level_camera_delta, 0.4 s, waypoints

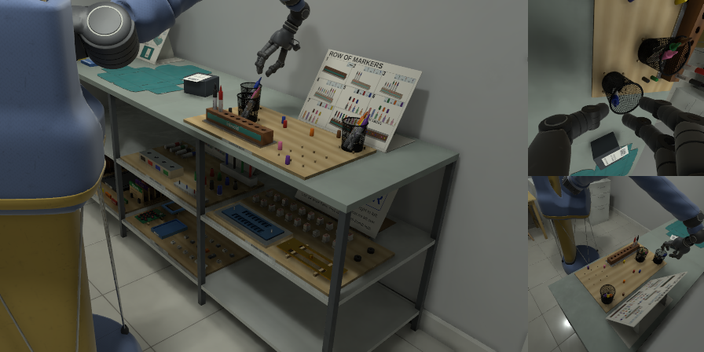R 30 494 2021, -46 88 -8, -62 -39 -68, 32, tips 0 -22 177, 15 45 178, -15 21 178. Base. Camera 1462, 2 43 90, 100 -4 0

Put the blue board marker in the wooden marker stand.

R489531494500503499501t500499500i500500500m500500500 B500500500
